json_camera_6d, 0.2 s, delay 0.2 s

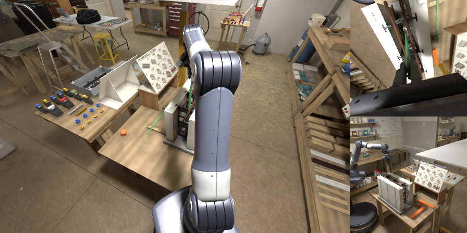R 91 -216 748, 9 52 85, -90 -31 29, 12. Base. Head -20 47. Camera 920, 0 -68 -73
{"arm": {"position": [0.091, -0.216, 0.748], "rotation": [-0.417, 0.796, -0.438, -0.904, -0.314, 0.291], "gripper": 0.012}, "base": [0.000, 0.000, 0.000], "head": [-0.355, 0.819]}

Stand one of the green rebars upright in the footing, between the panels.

{"arm": {"position": [0.090, -0.200, 0.764], "rotation": [-0.417, 0.794, -0.442, -0.904, -0.311, 0.293], "gripper": 0.002}, "base": [0.000, 0.000, 0.000], "head": [-0.355, 0.819]}
